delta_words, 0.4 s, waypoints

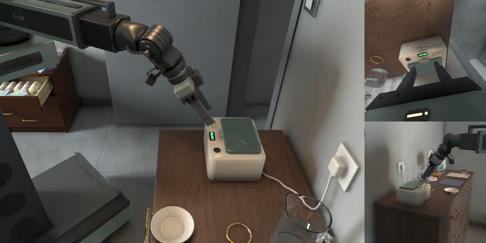R 80 501 691, 55 84 2, -2 -1 100, 56. Camera 1477, 1 61 79, 100 -1 0

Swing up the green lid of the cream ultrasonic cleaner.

R down 50 tipright 1
